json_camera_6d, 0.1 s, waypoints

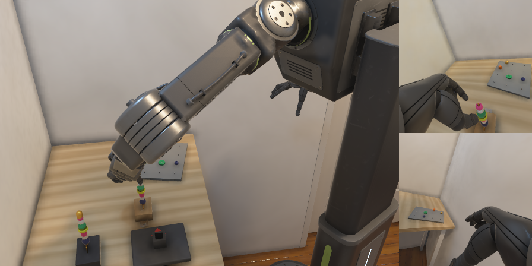R 278 -93 1328, -48 79 37, -76 -59 27, 81, tips 13 -10 103, 18 89 104, 3 90 105, -11 90 102, -24 88 86. L -179 123 1119, 27 58 77, 76 36 -54, 17, tips 13 -18 105, 13 -60 105, 6 -36 59, -8 -36 52, -18 -33 48. Base. Camera 882, -1 -82 -57
{"right": {"position": [0.278, -0.093, 1.328], "rotation": [-0.429, 0.152, -0.890, -0.762, -0.590, 0.267], "gripper": 0.081, "thumb": [0.013, -0.010, 0.103], "index": [0.018, 0.089, 0.104], "middle": [0.003, 0.090, 0.105], "ring": [-0.011, 0.090, 0.102], "little": [-0.024, 0.088, 0.086]}, "left": {"position": [-0.179, 0.123, 1.119], "rotation": [0.589, -0.732, 0.341, 0.761, 0.362, -0.538], "gripper": 0.017, "thumb": [0.013, -0.018, 0.105], "index": [0.013, -0.060, 0.105], "middle": [0.006, -0.036, 0.059], "ring": [-0.008, -0.036, 0.052], "little": [-0.018, -0.033, 0.048]}, "base": [0.000, 0.000, 0.000]}

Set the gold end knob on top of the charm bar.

{"right": {"position": [0.278, -0.094, 1.329], "rotation": [-0.429, 0.141, -0.892, -0.762, -0.587, 0.274], "gripper": 0.081, "thumb": [0.013, -0.010, 0.103], "index": [0.018, 0.089, 0.104], "middle": [0.003, 0.090, 0.105], "ring": [-0.011, 0.090, 0.102], "little": [-0.024, 0.088, 0.086]}, "left": {"position": [-0.188, 0.120, 1.106], "rotation": [0.590, -0.732, 0.342, 0.762, 0.363, -0.536], "gripper": 0.017, "thumb": [0.013, -0.018, 0.105], "index": [0.013, -0.060, 0.105], "middle": [0.005, -0.036, 0.062], "ring": [-0.008, -0.035, 0.053], "little": [-0.018, -0.033, 0.049]}, "base": [0.000, 0.000, 0.000]}
